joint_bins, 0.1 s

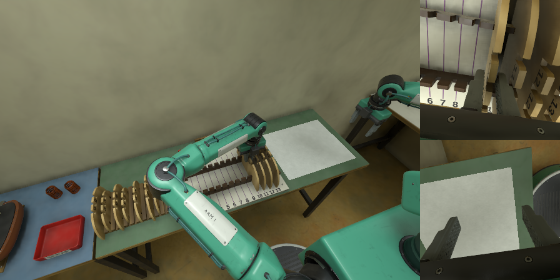R joints 132 71 -124 113 -76 91 -52, 493 -412 980, 0 0 -100, -100 1 0, 82. L joints 103 32 -101 105 100 -84 71, 549 105 918, -1 0 -100, -1 -100 0, 16. Torso joints 529. Base. Camera 106 392 1646, 63 -17 -76, -31 -95 -5

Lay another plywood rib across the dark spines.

128 128 128 128 128 128 128 190 129 128 129 128 129 127 128 53 128 128 128 128
